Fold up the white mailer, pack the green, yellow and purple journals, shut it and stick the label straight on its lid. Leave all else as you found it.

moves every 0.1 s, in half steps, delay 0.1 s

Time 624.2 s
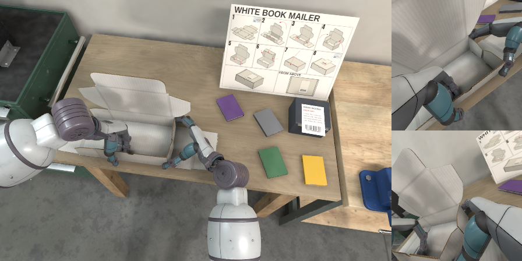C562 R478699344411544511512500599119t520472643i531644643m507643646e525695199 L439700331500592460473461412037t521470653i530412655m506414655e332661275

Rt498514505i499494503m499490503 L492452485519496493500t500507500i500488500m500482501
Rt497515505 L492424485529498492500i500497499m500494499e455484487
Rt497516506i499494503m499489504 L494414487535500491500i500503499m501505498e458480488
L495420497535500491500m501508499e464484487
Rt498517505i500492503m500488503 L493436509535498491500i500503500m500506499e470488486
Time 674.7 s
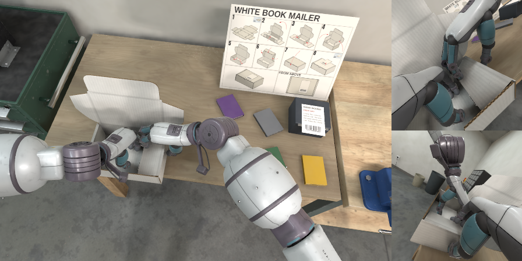C562 R472693335471595509409470529057t521520653i530596654m506597654e572649231 L448703332501600501468501405041t522472653i530411654m506411654e324635289

Lt498520501i500498500m500498500
R501506504497498494500 L495524493t499524501i500495500m500495500
R503510504496496486500 L495508493t499525501m500495500
R505512505495496481500 L495492495t498525500e496494501
R505512505493496479500 L498476498e497484505
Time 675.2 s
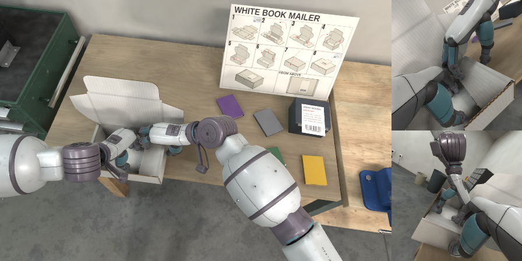C562 R472694335476597508407475528054t521522653i530595654m506597654e571648233 L448703331501600500468501405056t521483654i530407654m506407654e324635289

R505512503493496479500 L500472500t500494500
R504516501493496481500 L502488498t501484500
R504520499493496483500 Lt501483500
R506518499493498483500
R508514499496500484500 Lt500495500
